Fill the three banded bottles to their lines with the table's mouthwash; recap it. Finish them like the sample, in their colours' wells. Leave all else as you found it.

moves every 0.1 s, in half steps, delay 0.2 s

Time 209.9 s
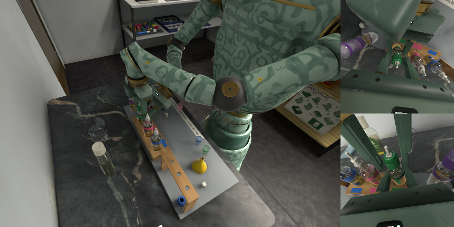C547 R476634367430546445438500578036e516605469 L479623369500600501574501433039e543571334

L502500500500390500500
L502500500500390500500
L500498500500390500500
L500498500500392500500
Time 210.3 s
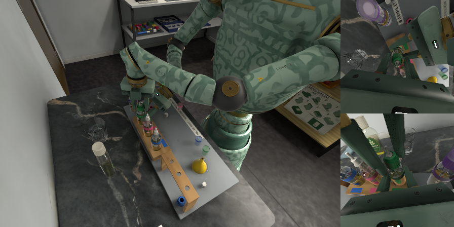C547 R476634367430546445438500578036e516605469 L480623369500600501600500508039e543571333

L502500500500392500500
L502500500500390500500
L500498500500390500500
L500498500500390500500
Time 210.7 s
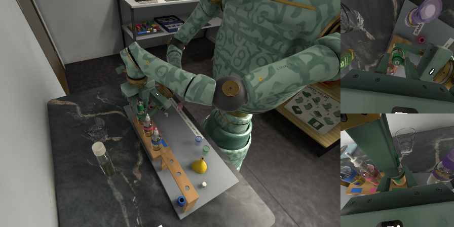C547 R476634367430546445438500578036e516605469 L480623369499600501563500578039e543570333

L500500502500392500500
L500500500500392500500
L502498500500390500500
L502498500500390500500
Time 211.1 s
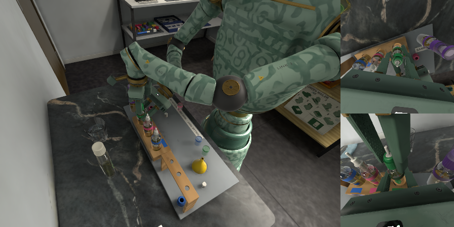C547 R476634367430546445438500578036e516605469 L479623369499600500487500599039e543569333

L500498500500390500500
L500500500500390500500e498488496
L500500500500398500500
L502500500500436500500
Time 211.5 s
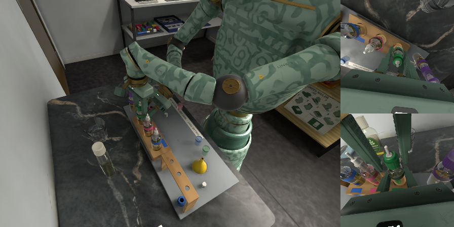C547 R476634367430546445438500578036e516605469 L479623369500600500418500558039e542568332

L502498500500484500480
L500498500500544500500
L500500500500590500500
L500500500500608500500
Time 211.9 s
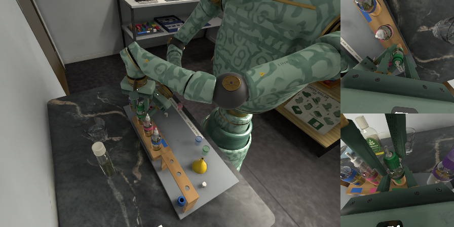C547 R476634366430546445438500578036e516605469 L480623369500600500404500528026e542567332

L502500500502612500500
L502500500502612500491
L502500500500612500500
L502500500500612500500
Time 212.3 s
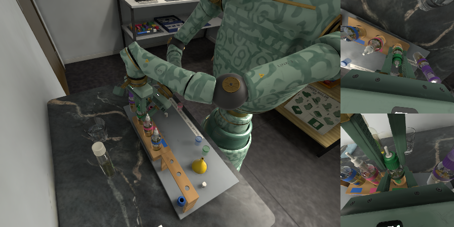C547 R476634366431547445438499578036e516605469 L479623369499600501453499588026e543569332

L502500500500612498500
L502500500500612498500
L502500500500612498500
L502500500500612498500
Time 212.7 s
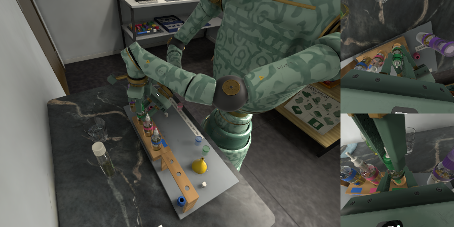C547 R476634366431547445438499578036e516605469 L479623369499600501534500594026e543570333

L502500498500612498500
L502500498500612498500
L502500498500612498500
L502500498498612498500
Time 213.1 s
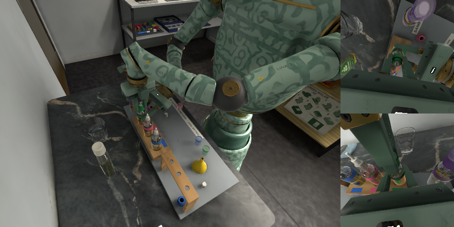C547 R476634366431547445438500578036e515604469 L479623369499600501592501538026e543571333

L502500498498612498500
L502500498498612498500
L502500498498610498500
L502500498498610498500
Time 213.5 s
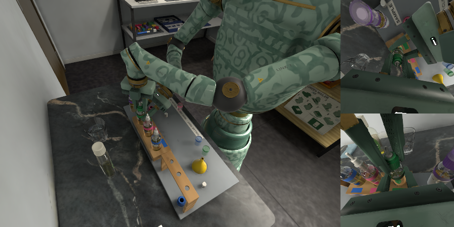C547 R476634366431547445438500578036e516604469 L479624369499600501590501457026e544572334

L502500498498612498500
L502500498498612500500
L502500498498604500500
L502500498498566498500
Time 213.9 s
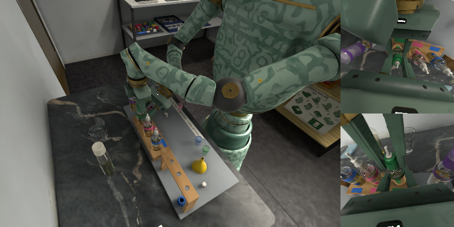C547 R476634366431546445438500578036e516605469 L479624369499600501529502404026e544572334

L500500498498524498500
hold
hold
L502500500498500500500
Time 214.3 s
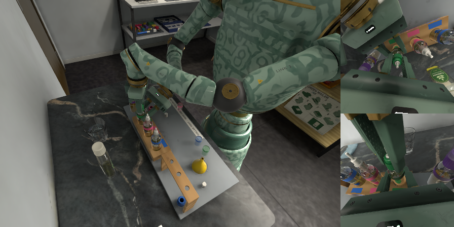C547 R476634366431546445438500578036e516605469 L479624369500600502490501400026e544572334

hold
hold
L500500498498546500500
L500500498498586500500
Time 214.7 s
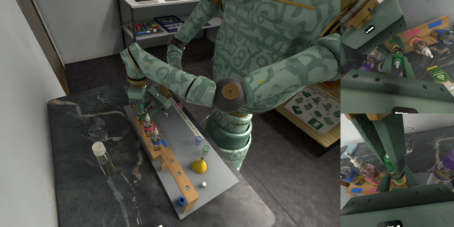C547 R476634366431546445438500578036e516605469 L479624369499600501490501401025e544572334

R502498500 L502500498498566500500
hold
hold
hold
